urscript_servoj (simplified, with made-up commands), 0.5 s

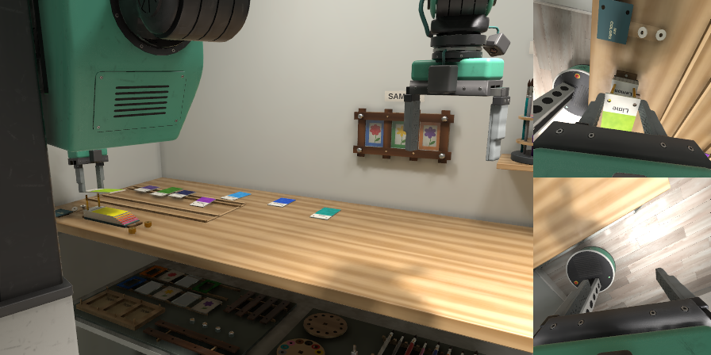R joints -1 125 -20 132 -73 53 -150, 362 -449 321, 0 0 -100, 0 -100 0, 110. L joints 59 107 -105 109 93 -47 -75, 232 618 97, -4 -12 -99, 95 31 -8, 57. Torso joints 823. Base. Camera -257 -757 424, 64 73 -22, 75 -66 -1
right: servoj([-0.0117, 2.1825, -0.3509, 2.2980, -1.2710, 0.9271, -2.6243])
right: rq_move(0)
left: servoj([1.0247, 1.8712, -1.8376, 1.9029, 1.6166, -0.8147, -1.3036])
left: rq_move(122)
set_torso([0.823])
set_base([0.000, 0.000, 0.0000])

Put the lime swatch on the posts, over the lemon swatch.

right: servoj([-0.0124, 2.1826, -0.3497, 2.2980, -1.2710, 0.9273, -2.6236])
left: servoj([1.0158, 1.8491, -1.8564, 1.8827, 1.6163, -0.7856, -1.3049])
left: rq_move(145)
set_base([0.000, 0.000, -0.0002])
